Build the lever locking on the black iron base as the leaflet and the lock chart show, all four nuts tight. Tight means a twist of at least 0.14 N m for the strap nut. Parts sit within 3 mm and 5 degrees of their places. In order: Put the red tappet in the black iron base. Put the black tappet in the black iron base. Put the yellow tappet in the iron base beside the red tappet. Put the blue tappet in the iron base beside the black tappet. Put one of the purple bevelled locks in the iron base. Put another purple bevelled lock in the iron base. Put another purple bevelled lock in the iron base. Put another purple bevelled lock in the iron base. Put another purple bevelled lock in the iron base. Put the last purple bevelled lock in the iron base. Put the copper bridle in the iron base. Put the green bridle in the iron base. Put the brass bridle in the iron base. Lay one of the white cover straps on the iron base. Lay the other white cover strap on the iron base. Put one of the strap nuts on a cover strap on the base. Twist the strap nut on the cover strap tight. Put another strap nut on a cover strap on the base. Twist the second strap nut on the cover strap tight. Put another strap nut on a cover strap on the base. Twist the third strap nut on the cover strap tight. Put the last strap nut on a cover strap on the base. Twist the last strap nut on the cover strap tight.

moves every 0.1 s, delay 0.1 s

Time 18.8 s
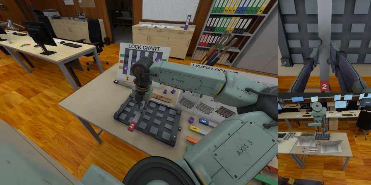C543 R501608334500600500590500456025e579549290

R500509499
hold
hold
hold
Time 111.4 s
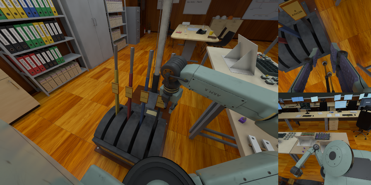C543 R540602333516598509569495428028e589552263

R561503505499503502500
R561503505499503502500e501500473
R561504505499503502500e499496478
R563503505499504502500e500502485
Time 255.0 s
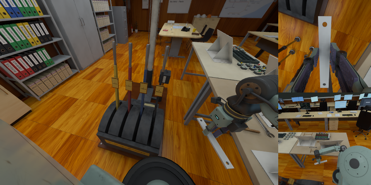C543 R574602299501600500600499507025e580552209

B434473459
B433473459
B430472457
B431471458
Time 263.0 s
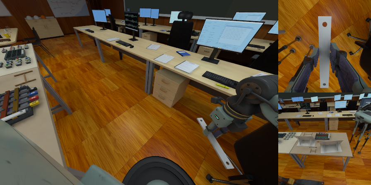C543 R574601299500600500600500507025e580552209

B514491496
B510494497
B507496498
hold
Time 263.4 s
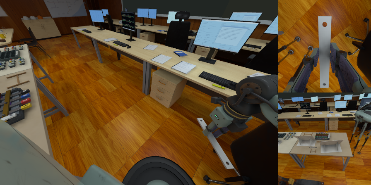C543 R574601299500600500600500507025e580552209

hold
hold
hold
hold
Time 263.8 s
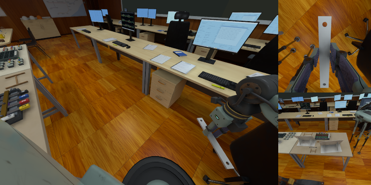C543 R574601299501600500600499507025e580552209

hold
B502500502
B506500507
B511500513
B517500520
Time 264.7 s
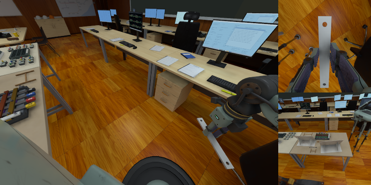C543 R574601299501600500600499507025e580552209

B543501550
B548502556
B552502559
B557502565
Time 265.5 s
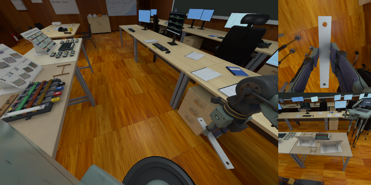C543 R574601299501600500600499507025e580552210

B571504582
B571504582
B574504585
B574504585
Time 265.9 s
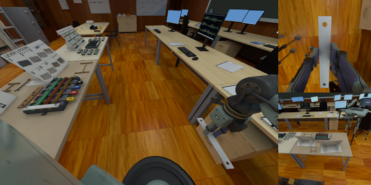C542 R574601299501600500600499507025e580552210

B574504585
B574505586
B572505584
B572504583
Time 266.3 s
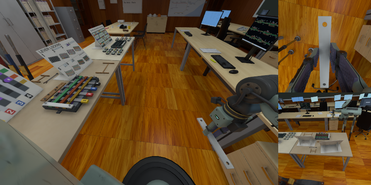C543 R574601299501600500600499507025e580552209

B570503581
B568503578
B568504578
B566504576
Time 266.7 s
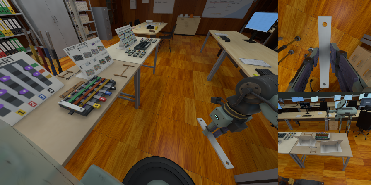C543 R574601299501600500600499507025e580552210

B561503571
B557502566
B553502561
B551501558
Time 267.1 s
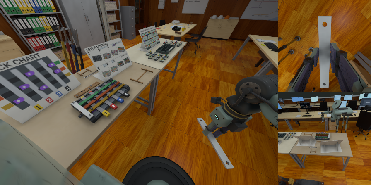C543 R574601299501600500600499507025e580552210

B546501553
B542501548
B536501542
B531500536
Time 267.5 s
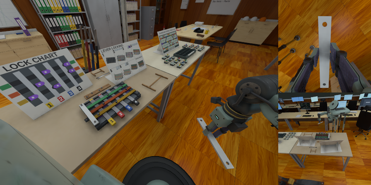C543 R574601299501600500600499507025e580552209

B526500530
B521500524
B515500518
B509500511
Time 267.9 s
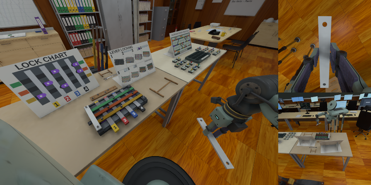C543 R574601299501600500600499507025e580552209

hold
hold
hold
R494498506
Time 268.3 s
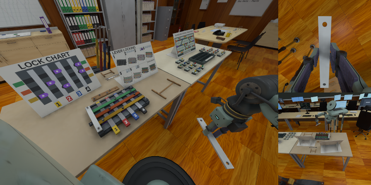C543 R574601299501600500600499507025e580552209

R486497514
R476498525
R468499534500498500500
R461499541500495500500
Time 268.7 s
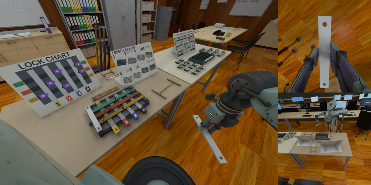C543 R569601304501600500600499507025e582550216

R458499544500492500500e517501561
R458499544500490500500e515506565
R458500544500489501500
R457499543500489500500
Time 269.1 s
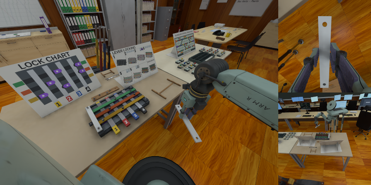C543 R552601322501600499598499517025e588548240

R456499544501488500500e498508568
R458499544501487500500e494513568
R458500545501487501500
R457499545500487500500
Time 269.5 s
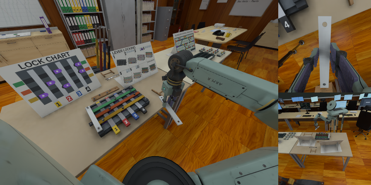C543 R534601341501600499594500534025e587549269

R458499543500487500500
R458499544501488500500
R458499544501489500500
R457499545501489500500
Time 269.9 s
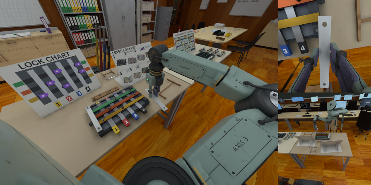C543 R516601359501600499586500551025e577549294

R458500544501490500500
R461504542501493500500
R464508538501495500500
R475515527501497500500
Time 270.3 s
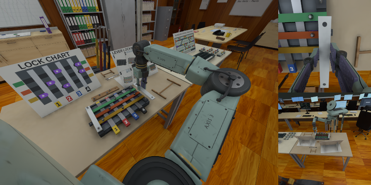C543 R500602375501600499579500561025e561550314

R489518514
R499511505
R501503501
hold
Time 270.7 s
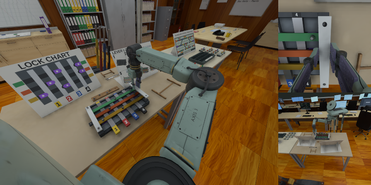C543 R491608385501600500577500564025e553553321

hold
R500500499
R499501499
R498502499
R499503499
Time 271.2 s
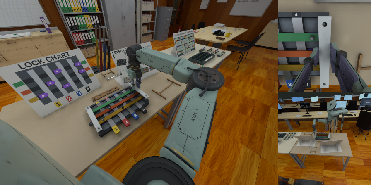C543 R491609385501600500577499564025e554554320

R500504499
R500504500
R500504500
R500505500
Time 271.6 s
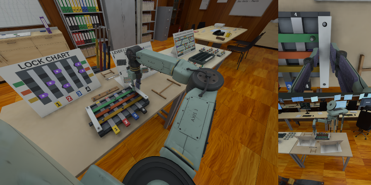C543 R491611385501600500577499564025e554554321

R500505500
R500504500
R500504500
R500504500
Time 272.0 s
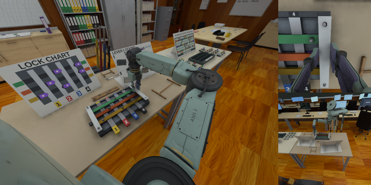C543 R491613385501600500577499564025e554555321

R500503500
hold
hold
R500499500
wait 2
R500499500500500500500
R500500500500500500510
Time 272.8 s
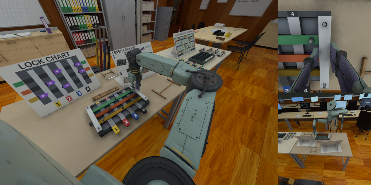C543 R491614385501600500577500564025e554556321

hold
R500501500
hold
R499496500
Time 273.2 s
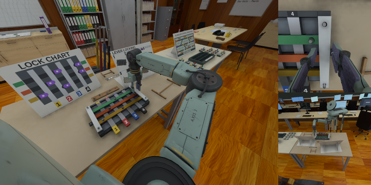C543 R491615385501600500577500564036e554556321

R499484500
R493474501500494500486
R480469504500479500500
R468473507500466500500
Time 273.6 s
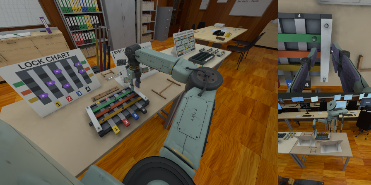C543 R488607385500600500572500569033e553554321

R461485508499460500500
R459496508499459500500
R462501508500460500500
R464500507501459500500
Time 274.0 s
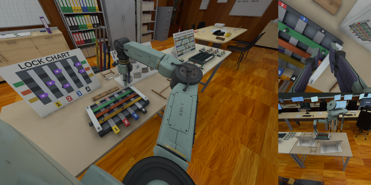C543 R472601389500600499523501597022e540553328

R464500507501459500500
R464500507500459500500
R463501507500459500500
R464501507500460500500
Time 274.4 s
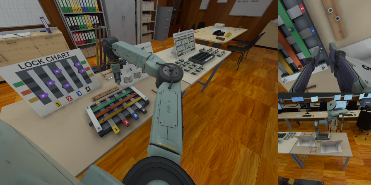C543 R457601391501600499464501593022e526556334

R462502507500459500500
R463509508500459500500
R469523507501460501500
R478533505501466501500
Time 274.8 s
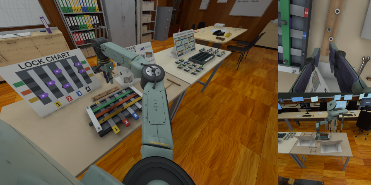C543 R442604395501600499418501557022e510559337

R489534502501478500500
R496527500500489500500
R500514500
hold
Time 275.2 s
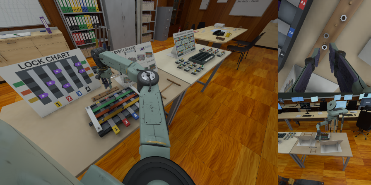C543 R437617395501600499405501531022e506566339

hold
hold
hold
R500507499
R499514498
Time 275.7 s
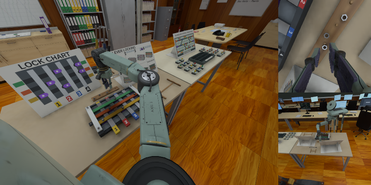C543 R437617396501600500405501532022e507566339

R500516499
R500512500
R501507500
R500503500
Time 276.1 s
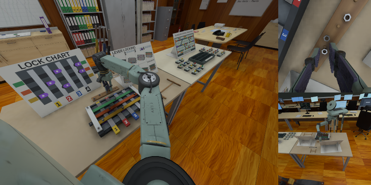C543 R437623395501600500405501532022e507569339

hold
hold
R500500500500500500478
hold
hold
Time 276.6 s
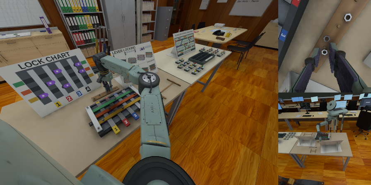C543 R437623395501600500405501532020e508569339

hold
hold
hold
hold
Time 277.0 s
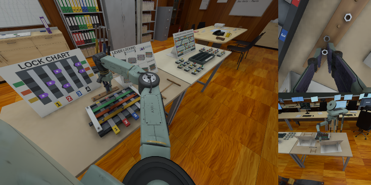C543 R437623395501600500405501532012e508569339

hold
hold
hold
R500490500
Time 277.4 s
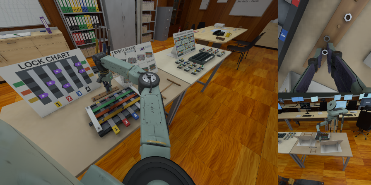C543 R437623395501600500405501532011e508569339

R500479500500499500500
R502462500500493500500
R507452500500486500500
R524456500500478500500
